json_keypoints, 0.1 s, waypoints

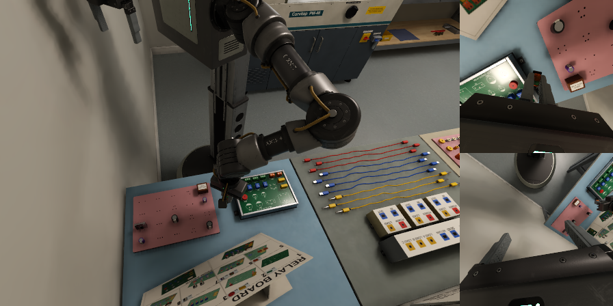R 355 61 513, 0 0 -100, -34 94 0, 110. L 311 478 86, 0 0 -100, 38 -93 0, 11. Camera 561 717 813, -43 -42 -80, -74 67 5
{"right": {"points": [355.5, 61.5, 633.2, 377.5, 0.3, 513.2, 333.3, 122.5, 513.1]}, "left": {"points": [310.1, 477.7, 206.1, 316.5, 463.3, 86.1, 304.7, 492.0, 86.1]}}

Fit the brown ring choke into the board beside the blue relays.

{"right": {"points": [355.1, 61.3, 633.2, 377.3, -0.1, 513.4, 333.1, 122.2, 513.1]}, "left": {"points": [255.4, 498.4, 206.6, 267.2, 491.2, 86.6, 242.5, 505.7, 86.7]}}
